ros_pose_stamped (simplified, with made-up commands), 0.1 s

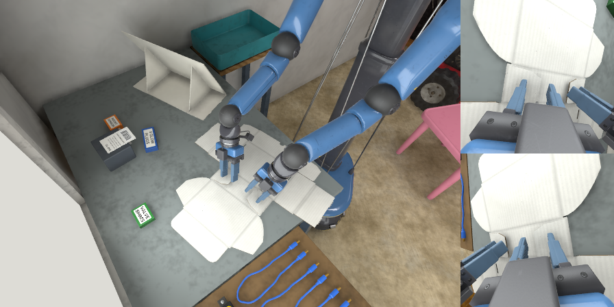R 673 -62 882, 35 36 -87, 12 -93 -34, 42. L 658 51 882, 42 -26 -87, 12 -94 33, 43. Base. Camera 1009 318 1720, -39 -44 -81, -74 67 0
right_pose: {position: {x: 0.6735, y: -0.0621, z: 0.8823}, orientation: {x: -0.966, y: -0.028, z: -0.184, w: 0.180}}
right_gripper: {position: 0.0420}
left_pose: {position: {x: 0.6579, y: 0.0510, z: 0.8821}, orientation: {x: 0.962, y: 0.095, z: 0.204, w: 0.153}}
left_gripper: {position: 0.0425}
base: {forward: 0.0000, left: 0.0000, turn_left: 0.000}

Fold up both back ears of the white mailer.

right_pose: {position: {x: 0.6723, y: -0.0610, z: 0.8759}, orientation: {x: -0.966, y: -0.027, z: -0.178, w: 0.183}}
right_gripper: {position: 0.0417}
left_pose: {position: {x: 0.6576, y: 0.0494, z: 0.8756}, orientation: {x: 0.963, y: 0.096, z: 0.199, w: 0.156}}
left_gripper: {position: 0.0423}
base: {forward: 0.0000, left: -0.0001, turn_left: 0.000}
